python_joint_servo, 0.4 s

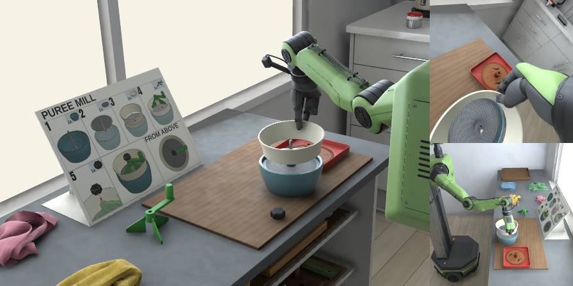R joints 54 31 52 -97 53, 604 -492 152, -7 25 -97, 22 -94 -26, 0, tips 15 39 124, 23 49 125, 7 50 124, -10 43 56. Torso joints 689. Base. Camera -189 808 764, 59 -70 -40, -78 -62 -5
arm.servo_j([0.937, 0.540, 0.910, -1.688, 0.918])
arm.gripper.move(0.000)
arm.move_thumb(0.015, 0.039, 0.124)
arm.move_index(0.023, 0.049, 0.125)
arm.move_middle(0.007, 0.050, 0.124)
arm.move_ring(-0.010, 0.043, 0.056)
torso.move(0.689)
base.move(0.000, 0.000, 0.000)

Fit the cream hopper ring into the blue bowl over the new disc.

arm.servo_j([0.962, 0.531, 0.774, -1.655, 1.013])
arm.move_thumb(0.020, 0.071, 0.106)
arm.move_index(0.019, 0.035, 0.118)
arm.move_middle(0.004, 0.035, 0.115)
